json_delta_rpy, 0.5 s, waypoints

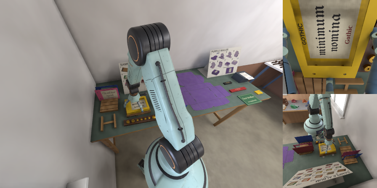R 394 -114 58, 1 -1 -100, -51 86 -1, 142, tips 0 -89 143, 77 44 142, -76 42 143. Base. Head -43 50. Camera 27 157 731, 47 -45 -76, -69 -73 0

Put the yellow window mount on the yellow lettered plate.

{"arm": {"position": {"x": 0.0, "y": -1.4, "z": -13.4}, "rotation": {"roll": -0.3, "pitch": -0.3, "yaw": 0.0}, "thumb": {"thumb_x": 0.0, "thumb_y": 4.9, "thumb_z": 2.2}, "index": {"index_x": -4.7, "index_y": -5.1, "index_z": 2.7}, "middle": {"middle_x": 1.8, "middle_y": -1.8, "middle_z": 1.1}}, "head": {"pan": 0.1, "tilt": 0.0}}
